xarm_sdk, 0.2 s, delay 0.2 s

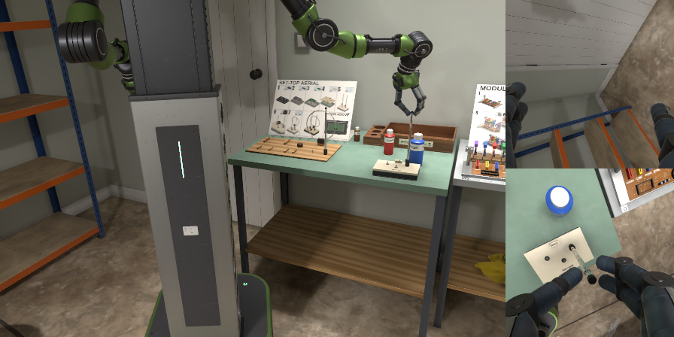R 165 -791 985, -12 -25 -96, -70 -67 26, 15, tips 0 -16 145, 12 15 147, -12 16 147. L 315 221 1081, 87 0 -50, -50 0 -87, 126, tips 0 75 145, 12 -74 147, -12 -74 147. Base. Camera -1258 -238 1367, 93 3 -37, 1 -100 -6
right.set_servo_cartesian([165.1, -791.0, 984.9, 164.7, -5.5, -44.8])
right.set_gripper_position(101)
right.move_thumb(0.0, -16.4, 145.2)
right.move_index(11.5, 15.1, 146.6)
right.move_middle(-11.5, 16.2, 146.9)
left.set_servo_cartesian([315.1, 221.1, 1080.8, -120.0, 0.0, -90.1])
left.set_gripper_position(850)
left.move_thumb(0.0, 75.1, 145.5)
left.move_index(11.5, -74.0, 146.6)
left.move_middle(-11.5, -74.0, 146.6)
base.move(0.0, 0.0, 0.0)

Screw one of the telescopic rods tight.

right.set_servo_cartesian([164.3, -784.7, 985.4, 165.3, -5.8, 15.8])
right.set_gripper_position(104)
right.move_thumb(0.0, -17.1, 145.3)
right.move_index(11.5, 15.9, 146.6)
right.move_middle(-11.5, 16.0, 146.9)
left.set_servo_cartesian([315.2, 221.1, 1080.7, -120.0, 0.0, -90.1])
left.move_thumb(0.0, 75.2, 145.4)
left.move_index(11.5, -74.1, 146.5)
left.move_middle(-11.5, -74.1, 146.5)
base.move(-0.1, -0.1, 0.0)
